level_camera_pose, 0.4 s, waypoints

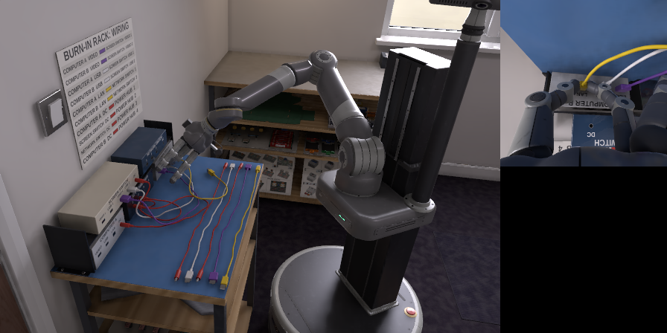R -250 718 1218, -71 70 7, -9 1 -100, 7, tips 0 -17 175, 30 125 156, 0 14 176, -30 126 156. Base. Camera 756, 1 52 85, 100 -3 0
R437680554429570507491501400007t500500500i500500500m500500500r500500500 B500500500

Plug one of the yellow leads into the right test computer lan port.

R438680554429571507491501400012t500498500i500500501m500502500
